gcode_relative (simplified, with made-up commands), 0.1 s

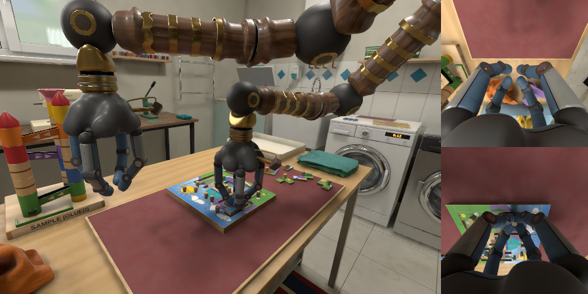R 504 -18 63, 0 0 -100, 85 53 0, 7, tips 0 -13 178, 13 0 179, 0 13 179, -13 0 179. L 657 246 180, 0 0 -100, -84 -54 0, 22, tips 0 20 179, 21 0 179, 0 -21 179, -21 0 179. Camera 261 460 388, 51 -80 -30, -84 -54 3

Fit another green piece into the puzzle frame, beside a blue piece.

T1 G91 G1 X0.0 Y1.0 Z-0.8 A0.0 B0.0 C0.0 S0.0
T2 G91 G1 X0.0 Y0.0 Z0.0 A0.0 B0.0 C0.0 S21.2
